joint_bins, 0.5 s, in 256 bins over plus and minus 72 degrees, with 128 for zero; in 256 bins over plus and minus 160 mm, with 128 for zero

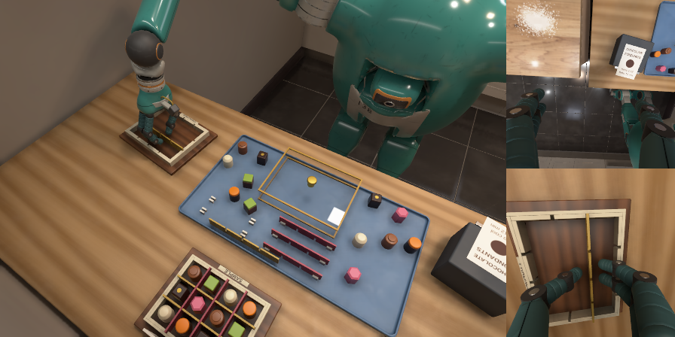R joints 120 106 -107 104 98 -65 28, 474 -475 36, 11 -2 -99, 99 -12 12, 23, tips 0 -21 145, 12 19 146, -12 19 146. L joints 114 119 -53 110 -61 115 -62, 341 440 295, 0 0 -100, 0 -100 0, 126, tips 0 75 145, 12 -74 147, -12 -74 147. Torso joints 366. Base. Camera 816 25 614, -51 -32 -80, -52 85 -1

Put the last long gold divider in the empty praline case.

135 125 129 131 129 121 134 48 128 128 128 128 128 128 128 128 128 128 128 128 128 128 128 128 255 128 128 128 128 128 128 128 128 128 128 128 128 128
